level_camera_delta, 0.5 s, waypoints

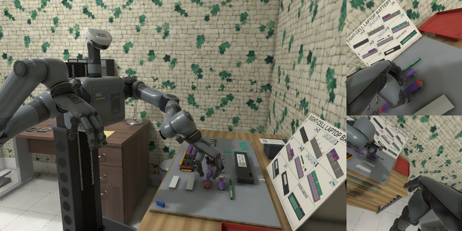R -254 224 660, 0 100 -1, 89 0 -45, 96, tips 17 -13 122, 29 106 123, 6 107 125, -18 107 121. L 138 409 816, 0 100 0, -98 0 19, 30, tips 16 -24 123, 26 -70 124, 6 -70 124, -13 -40 66. Base. Camera 461, 0 22 98, 100 -2 0

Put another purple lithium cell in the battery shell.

Rt500500500i500500500m500500500r500500500 L500519500500499500489t500494500i500505500m500508500r500500500 B500500500
